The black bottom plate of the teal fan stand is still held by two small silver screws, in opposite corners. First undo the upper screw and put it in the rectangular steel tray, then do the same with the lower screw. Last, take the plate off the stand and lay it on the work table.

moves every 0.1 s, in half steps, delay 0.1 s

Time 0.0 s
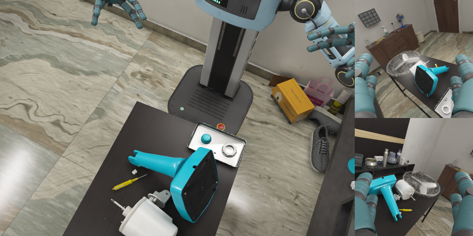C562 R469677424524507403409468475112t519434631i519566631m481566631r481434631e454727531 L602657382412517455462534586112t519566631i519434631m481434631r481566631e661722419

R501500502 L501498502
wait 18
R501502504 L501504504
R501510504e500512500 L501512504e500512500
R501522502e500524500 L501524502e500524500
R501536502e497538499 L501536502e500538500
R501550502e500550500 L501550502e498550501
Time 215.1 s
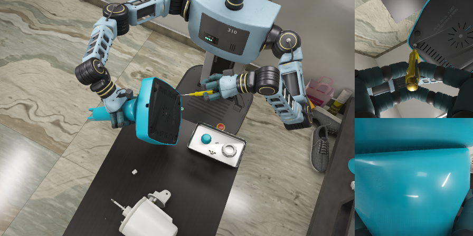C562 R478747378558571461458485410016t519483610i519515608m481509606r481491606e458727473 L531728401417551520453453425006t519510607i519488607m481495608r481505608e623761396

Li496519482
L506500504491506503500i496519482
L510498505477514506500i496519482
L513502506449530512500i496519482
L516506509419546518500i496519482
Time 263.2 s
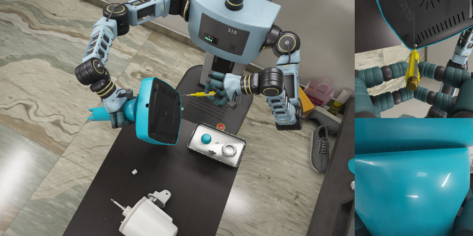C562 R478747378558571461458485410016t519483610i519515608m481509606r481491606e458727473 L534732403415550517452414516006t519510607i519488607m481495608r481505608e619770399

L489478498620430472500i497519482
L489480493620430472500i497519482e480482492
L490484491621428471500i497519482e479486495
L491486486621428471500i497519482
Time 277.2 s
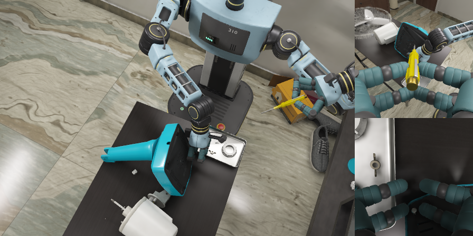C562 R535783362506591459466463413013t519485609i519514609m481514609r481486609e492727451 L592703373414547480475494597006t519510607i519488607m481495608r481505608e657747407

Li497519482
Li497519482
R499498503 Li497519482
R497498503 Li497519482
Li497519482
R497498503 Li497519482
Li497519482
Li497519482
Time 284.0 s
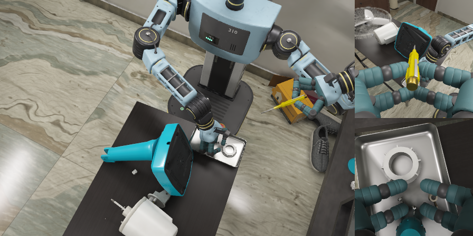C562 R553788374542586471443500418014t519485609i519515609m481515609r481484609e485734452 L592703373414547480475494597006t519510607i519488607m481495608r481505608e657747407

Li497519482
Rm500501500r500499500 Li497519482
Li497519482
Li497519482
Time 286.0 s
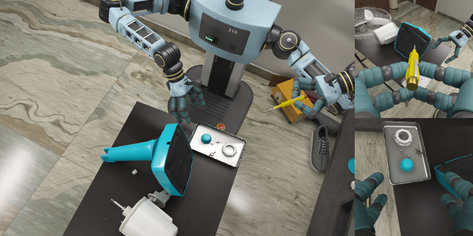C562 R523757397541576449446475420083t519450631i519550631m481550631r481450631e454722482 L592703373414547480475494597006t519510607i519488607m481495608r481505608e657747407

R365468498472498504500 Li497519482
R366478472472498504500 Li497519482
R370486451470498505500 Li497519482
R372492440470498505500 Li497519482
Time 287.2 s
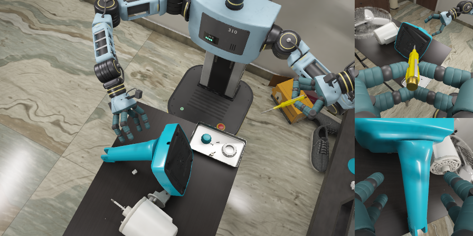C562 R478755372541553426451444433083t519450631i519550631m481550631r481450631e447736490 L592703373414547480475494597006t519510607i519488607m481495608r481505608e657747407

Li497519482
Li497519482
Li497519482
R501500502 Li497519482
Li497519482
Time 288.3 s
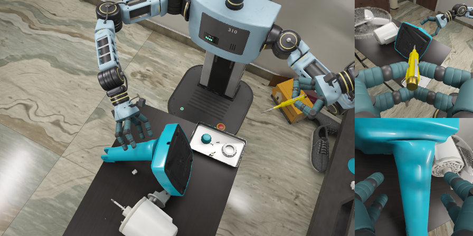C562 R481759367541553425451444434083t519450631i519550631m481550631r481450631e450738484 L592703373414547480475494597006t519510607i519488607m481495608r481505608e657747407

R536544436 Li497519482
R532538446 Li497519482
R525530457 Li497519482
R519522470 Li497519482
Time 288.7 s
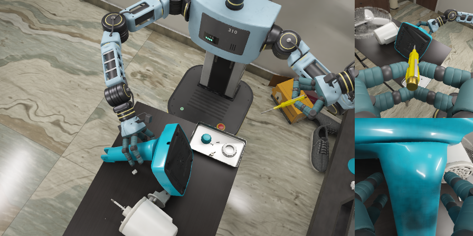C562 R487766357541553426451444433083t519450631i519550631m481550631r481450631e456741474 L592703373414547480475494597006t519510607i519488607m481495608r481505608e657747407

R511514483 Li497519482
Li497519482
Li497519482
Li497519482
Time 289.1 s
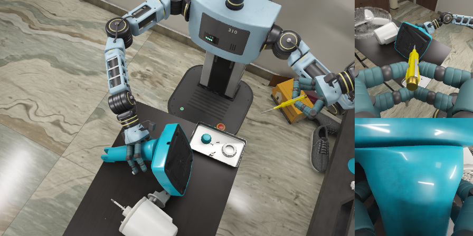C562 R489769352541553425451444433083t519450631i519550631m481550631r481450631e459743470 L592703373414547480475494597006t519510607i519488607m481495608r481505608e657747407

Li497519482
Li497519482
Rt500506500i500495500m500494500r500505500 Li497519482
Li497519482
Rt500506498i500495500m500494499r500505499 Li497519482
Rt500506492i500495495m500494494r500505495 Li497519482
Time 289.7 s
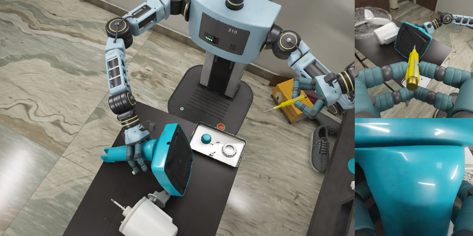C562 R489769352540553425451444434074t519455631i519546631m481546631r481454631e459743470 L592703373414547480475494597006t519510607i519488607m481495608r481505608e657747407

Rt500505491i500495493m500494491r500506492 Li497519482
Rt500505491i500495491m500495491r500505491 Li497519482
Rt500505493i500495492m500495492r500505492 Li497519482
Rt500506494i500494493m500494493r500506493 Li497519482
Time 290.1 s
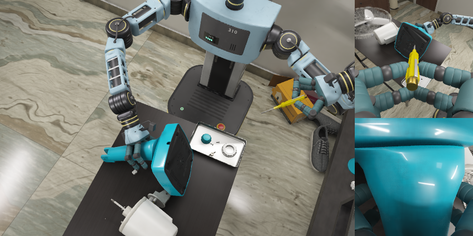C562 R489769352540553425451444434061t519463621i519540624m481538622r481461623e459743470 L592703373414547480475494597006t519510607i519488607m481495608r481505608e657747407

Rt500507494i500494494m500494494r500507494 Li497519482
Rt500506495i500494494m500493494r500507494 Li497519482
Rt500505496i500493494m500494495r500506495 Li497519482
Rt500504497i500494495m500495496r500505495 Li497519482
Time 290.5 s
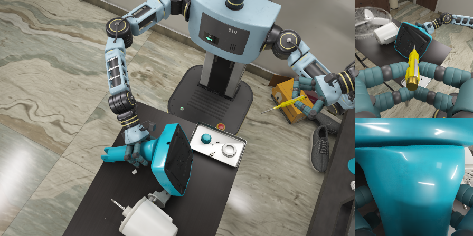C562 R489769352540553425451444434045t519471614i519532616m481531615r481469616e459743470 L592703373414547480475494597006t519510607i519488607m481495608r481505608e657747407

Rt500503497i500496496m500497496r500504496 Li497519482
Rt500499500i500499499m500498497 Li497519482
Rt500499501i500501501m500498498r500502498 Li497519482
Ri500501501m500497498r500502498 Li497519482
Rm500496498r500503498 Li497519482
Rm500496499r500503499 Li497519482
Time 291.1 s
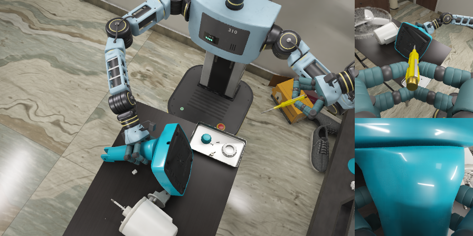C562 R489769352540553425451444434041t519472613i519529613m481525610r481475610e459743470 L592703373414547480475494597006t519510607i519488607m481495608r481505608e657747407

Rm500495500r500504499 Li497519482
Rm500501500r500505500 Li497519482
Rm500501500r500505500 Li497519482
Rr500505500 Li497519482
Rr500505500 Li497519482
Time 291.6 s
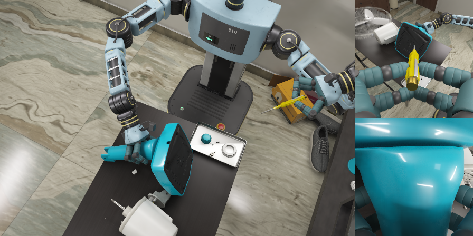C562 R489769352540553425451444434041t519472613i519529613m481523609r481480609e459743470 L592703373414547480475494597006t519510607i519488607m481495608r481505608e657747407

Rt500506497i500490496m500492495r500507495 Li497519482
Rt500514493i500479489m500482488r500515488 Li497519482
Rt500519487i500472480m500476480r500521479 Li497519482
Rt500515490i500478485m500482486r500518484 Li497519482
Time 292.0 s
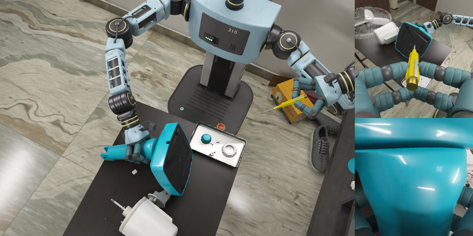C562 R489770352540553425451444434028t519477610i519522611m481517606r481486607e459743470 L592703373414547480475494597006t519510607i519488607m481495608r481505608e657747407

Rt500512493i500484490m500486489r500515488 Li497519482
R501494504499500498500 Li497519482
Rt500510494 Li497519482
Rr500513487 Li497519482
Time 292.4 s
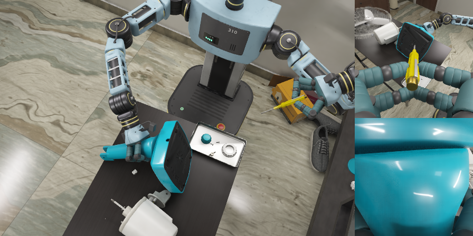C562 R489770352540553425451443434018t519481609i519516609m481512605r481491606e459743470 L592703373414547480475494597006t519510607i519488607m481495608r481505608e657747407

Li497519482
Li497519482
Li497519482
Li497519482
R499492504 Li497519482
Li497519482
Li497519482
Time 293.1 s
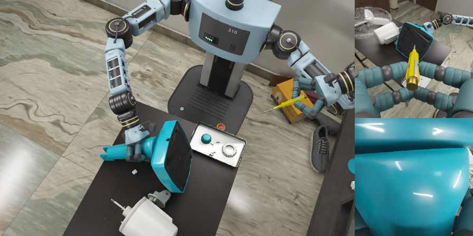C562 R489770352540553425451443434017t519481609i519515609m481512606r481491606e459743470 L592703373414547480475494597006t519510607i519488607m481495608r481505608e657747407

R499494504 Li497519482
Li497519482
Li497519482
Li497519482
Li497519482
R499486503 Li497519482
R499476503 Li497519482
R505462502499506498500 Li497519482
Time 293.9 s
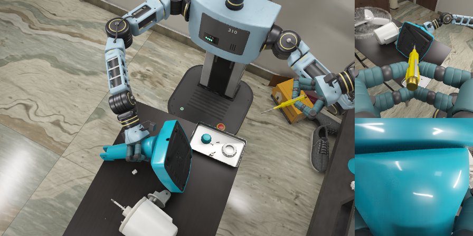C562 R489769352540553425451443434017t519481609i519515609m481512606r481491606e459742470 L592703373414547480475494597006t519510607i519488607m481495608r481505608e657747407

R516452503501514496500 Li497519482
R532456506501524496500e499444504 Li497519482
R545468507501534497500 Li497519482
R555482512501538497500 Li497519482
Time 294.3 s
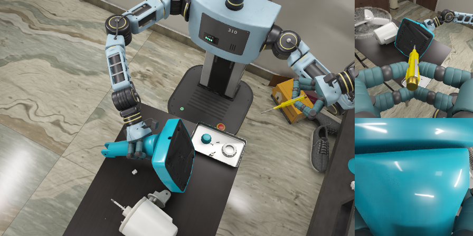C562 R491763352536553423447444437017t519481609i519515609m481512606r481491606e459738470 L592703373414547480475494597006t519510607i519488607m481495608r481505608e657747407

R560492514501542497500 Li497519482
R563496516502542495500 Li497519482
R562496514501542496500 Li497519482
R562496514501544496500 Li497519482
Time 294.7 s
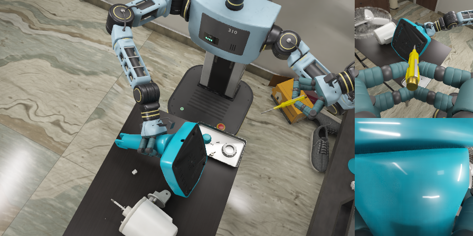C562 R500762353518554417435444449017t519482609i519515609m481512606r481491606e462725470 L592703373414547480475494597006t519510607i519488607m481495608r481505608e657747407

R562494512499544496500 Li497519482
R562494512499544496500 Li497519482
R561492510499544496500 Li497519482
R561494510499544496500 Li497519482
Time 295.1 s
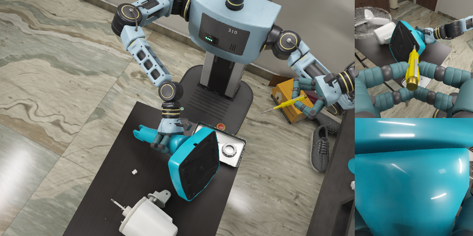C562 R509762354499554416424444466017t519482609i519515609m481511606r481491606e469720465 L592703373414547480475494597006t519510607i519488607m481495608r481505608e657747407

R561496510499544498500 Li497519482
R560504512499542498500 Li497519482
R557512511499540498500 Li497519482
R544524510499530498500 Li497519482
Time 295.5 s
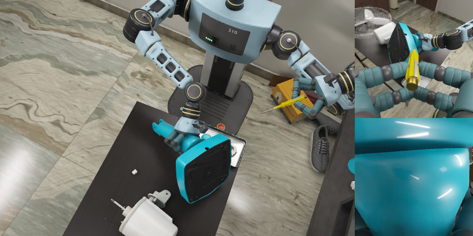C562 R518762355479554419418444484017t519482609i519515609m481511606r481491606e480719457 L592703373414547480475494597006t519510607i519488607m481495608r481505608e657747407

R526530508 Li497519482
R511530507499508498500 Li497519482
R504526505 Li497519482
R501516504497502497500 Li497519482
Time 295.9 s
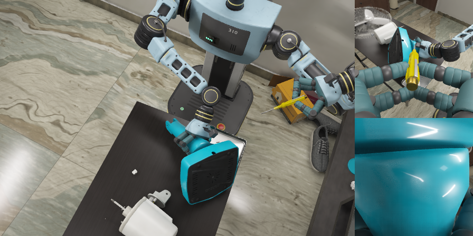C562 R524767356468554422417444495017t519482609i519515609m481511606r481491606e489721453 L592703373414547480475494597006t519510607i519488607m481495608r481505608e657747407

Li497519482
Li497519482
R499498504 Li497519482
Li497519482
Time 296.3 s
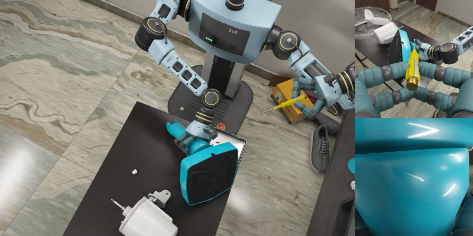C562 R524769356468554422417445496017t519482609i519515609m481511606r481491606e489722453 L592703373414547480475494597006t519510607i519488607m481495608r481505608e657747407

Li497519482
Li497519482
Li497519482
R499496503 Li497519482
R499498503 Li497519482
Li497519482
Li497519482
Li497519482
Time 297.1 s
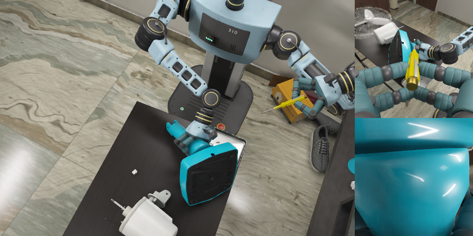C562 R524770356468554422417445496017t519482609i519515609m481511606r481491606e489723453 L592703373414547480475494597006t519510607i519488607m481495608r481505608e657747407

Li497519482
Li497519482
Li497519482
R499498503500500500500t500506496i500492494m500492493r500508492 Li497519482
Rt500501499i500498499m500499499r500502499 Li497519482
Rt500498500i500502500m500502500r500498500 Li497519482
Rt500497499i500504499m500503499r500497499 Li497519482
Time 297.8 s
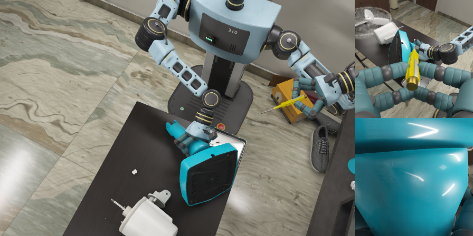C562 R524770356467554423417444496020t519480609i519516610m481513607r481490607e489723452 L592703373414547480475494597006t519510607i519488607m481495608r481505608e657747407

Rt500495500i500509499m500509500r500489499 Li497519482
Rt500482511i500522508m500523511r500473510 Li497519482
Rt500469521i500533521m500542524r500455523 Li497519482
Rt500471519i500525519m500532522r500465521 Li497519482
